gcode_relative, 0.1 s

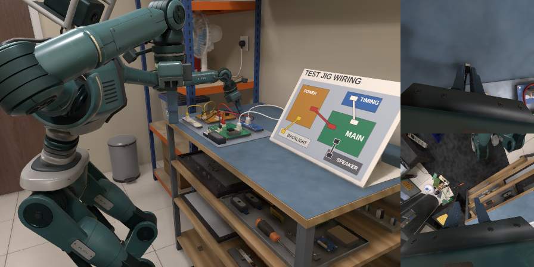R 315 -323 243, 0 0 -100, 0 100 0, 33. L 653 444 23, 41 2 -91, 5 -100 -1, 13. Base. Camera 316 -963 424, 8 94 -33, 99 -10 -4

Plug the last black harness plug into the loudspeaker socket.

T2 G91 G1 X-0.1 Y-0.4 Z2.6 A0.0 B0.0 C0.0 S0.2
